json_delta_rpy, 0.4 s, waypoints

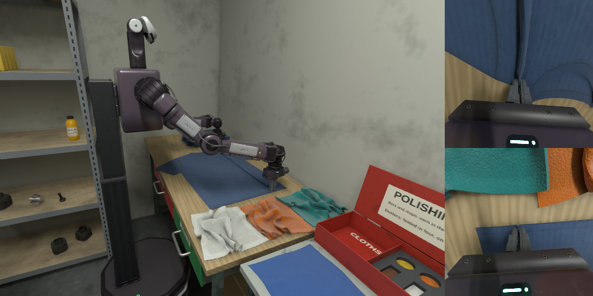R 624 -337 835, 0 0 -100, -100 -4 0, 4. L 604 297 834, 0 0 -100, -100 -3 0, 4. Base. Camera -101 -1163 1441, 43 84 -34, 89 -45 3

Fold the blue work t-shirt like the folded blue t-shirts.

{"right": {"position": {"x": -0.6, "y": -0.1, "z": 5.9}, "rotation": {"roll": 0.0, "pitch": -0.7, "yaw": 0.0}, "grip": 0.00}, "left": {"position": {"x": 0.8, "y": 0.1, "z": 6.7}, "rotation": {"roll": 0.0, "pitch": -0.8, "yaw": 0.0}, "grip": 0.00}, "base": {"forward": -0.1, "left": 0.0, "turn_left": 0.0}}
